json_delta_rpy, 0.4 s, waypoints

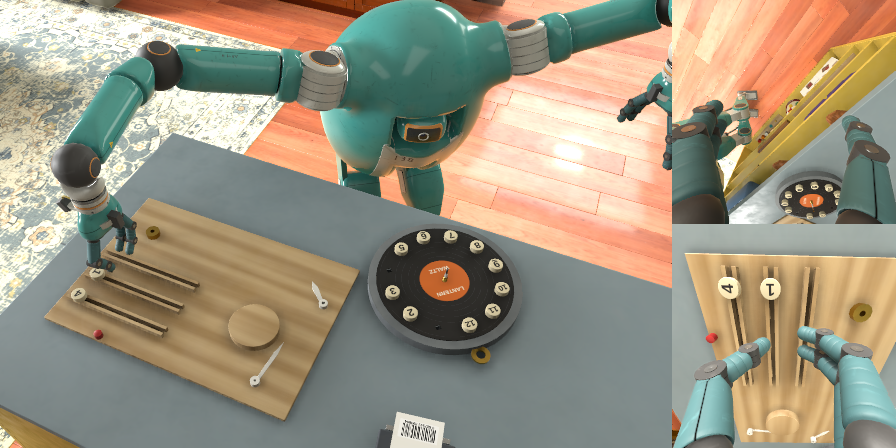R 335 -690 88, 0 0 -100, -84 55 0, 30, tips 0 -24 145, 12 23 147, -12 23 146. L 370 382 186, 0 0 -100, 100 -2 0, 126, tips 0 75 145, 12 -74 147, -12 -74 146. Base. Camera 1119 -456 986, -64 16 -75, 24 97 0

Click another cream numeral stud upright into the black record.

{"right": {"position": {"x": -16.0, "y": -52.4, "z": -22.0}, "rotation": {"roll": -0.1, "pitch": 0.1, "yaw": -3.9}, "grip": 0.24, "thumb": {"thumb_x": 0.0, "thumb_y": -0.1, "thumb_z": 0.0}, "index": {"index_x": 0.0, "index_y": 0.6, "index_z": -0.3}, "middle": {"middle_x": 0.0, "middle_y": 0.6, "middle_z": -0.1}}, "left": {"position": {"x": 0.1, "y": 0.0, "z": -0.3}, "index": {"index_x": 0.0, "index_y": 0.7, "index_z": -0.4}, "middle": {"middle_x": 0.0, "middle_y": -0.1, "middle_z": -0.1}}, "base": {"forward": -0.1, "left": -0.1, "turn_left": 0.0}}
